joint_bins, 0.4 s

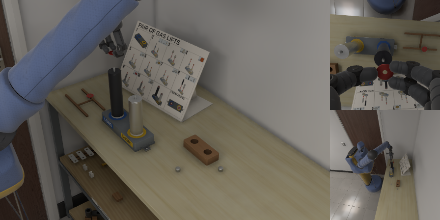R joints 136 23 -111 115 -69 37 94, 619 -17 317, 0 1 -100, 4 100 1, 18, tips 0 -24 159, 15 17 160, -15 17 160. Torso joints 551. Base. Camera -179 -1323 1114, 51 64 -57, 78 -63 0

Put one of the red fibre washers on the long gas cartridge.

128 129 128 129 128 127 127 24 128 128 128 128 128 128 128 128 128 128 128 128 128
